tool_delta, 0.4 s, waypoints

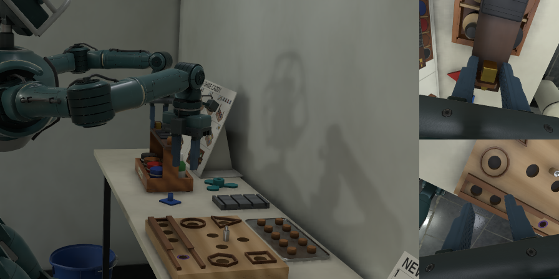R -39 386 1543, 1 100 1, 85 0 -52, 39. L -148 414 2153, 0 100 -1, -97 -1 -23, 28. Base. Camera 574, 1 21 98, 100 -5 0

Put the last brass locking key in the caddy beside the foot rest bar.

R500500500500500500501 L504515455500500500532 B500500500
